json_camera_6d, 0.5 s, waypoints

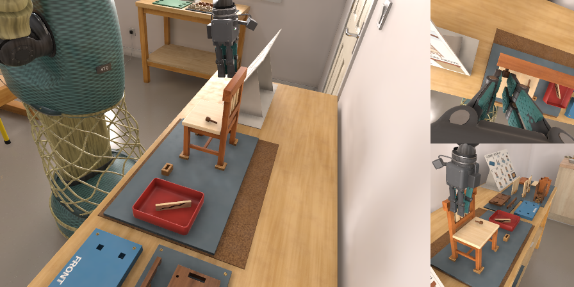R 36 -217 843, 8 82 57, -32 56 -76, 13. Camera 612, 8 -79 -61
{"arm": {"position": [0.036, -0.217, 0.843], "rotation": [0.943, 0.128, -0.308, -0.325, 0.562, -0.761], "gripper": 0.013}}

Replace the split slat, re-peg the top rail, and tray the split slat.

{"arm": {"position": [0.040, -0.216, 0.841], "rotation": [0.941, 0.133, -0.311, -0.331, 0.560, -0.760], "gripper": 0.012}}
